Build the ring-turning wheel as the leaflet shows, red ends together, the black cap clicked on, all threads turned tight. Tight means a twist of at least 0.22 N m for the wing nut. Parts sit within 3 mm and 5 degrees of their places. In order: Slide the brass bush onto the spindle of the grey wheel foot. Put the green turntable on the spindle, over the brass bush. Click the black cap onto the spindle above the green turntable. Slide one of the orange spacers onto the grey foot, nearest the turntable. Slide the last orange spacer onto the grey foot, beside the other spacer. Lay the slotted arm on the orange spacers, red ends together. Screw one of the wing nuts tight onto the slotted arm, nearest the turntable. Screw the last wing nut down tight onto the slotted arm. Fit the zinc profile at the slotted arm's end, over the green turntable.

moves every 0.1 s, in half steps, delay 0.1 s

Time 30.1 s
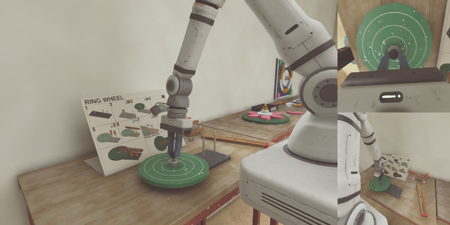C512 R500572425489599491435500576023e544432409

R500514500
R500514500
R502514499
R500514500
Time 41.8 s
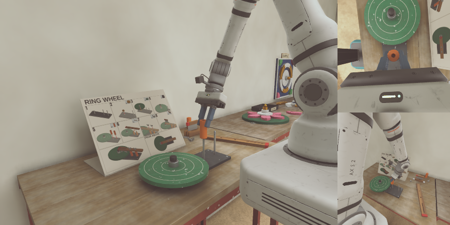C512 R530555450467590471435500576026e573425421

R500504497
hold
R500500500
hold
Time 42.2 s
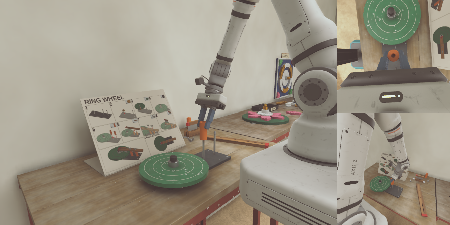C512 R530555450467590471435500576026e573425421

hold
hold
R502498499
R502500499
R502504499
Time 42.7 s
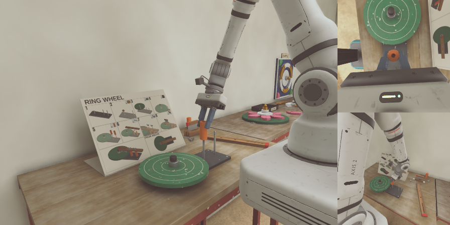C512 R530555450467590471435500576026e573425421

R500508500
R500508500
R500506500
hold
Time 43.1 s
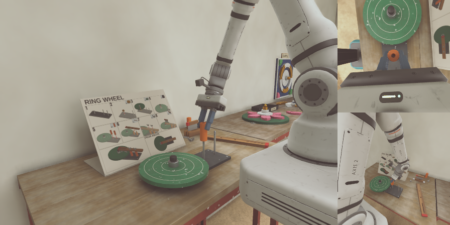C512 R530557450467590471435500576026e572426422

hold
hold
R500512500
R500526500
R502542499
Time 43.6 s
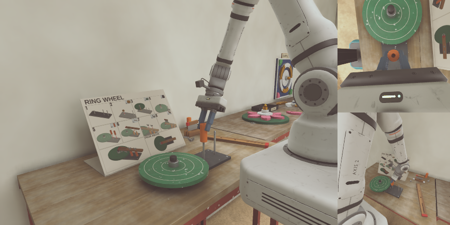C512 R530559450467590471435500576026e571427424

R502548499
R502550499
R500550500
R500546500
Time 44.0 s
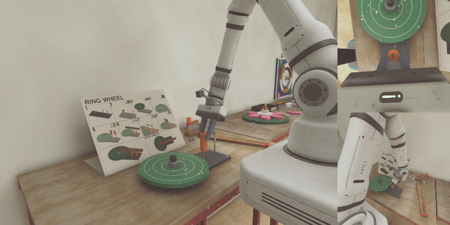C512 R530569450467590472435500576026e567432432

R502542499
R502530499
R502520499
R500510500
